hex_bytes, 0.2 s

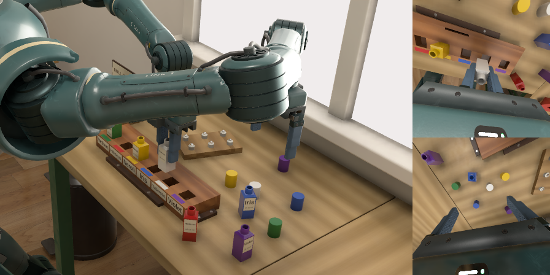R 171 535 971, 0 100 0, -48 0 88, 110. L -36 598 994, -1 100 0, 66 0 -75, 25. Base. Camera 699, 4 49 87, 100 -7 0

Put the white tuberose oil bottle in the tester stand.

80080080080080080000080A87C87C7F17E1883FF1800800800
